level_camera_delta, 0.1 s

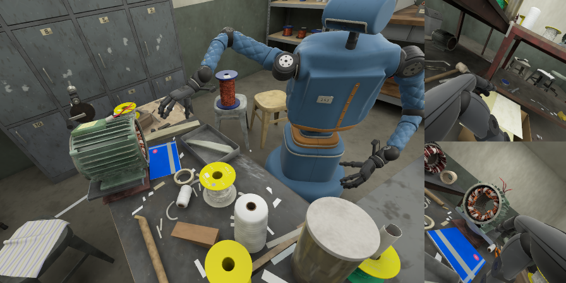R -207 465 746, -38 88 -28, -71 -47 -53, 96, tips 17 -13 122, 29 106 123, 6 107 125, -18 107 121. L 560 823 662, -81 48 34, 36 -4 93, 96, tips 17 13 122, 29 -106 123, 6 -107 125, -18 -107 121. Camera 1369, -7 64 76, 99 10 0

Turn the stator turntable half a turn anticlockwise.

done
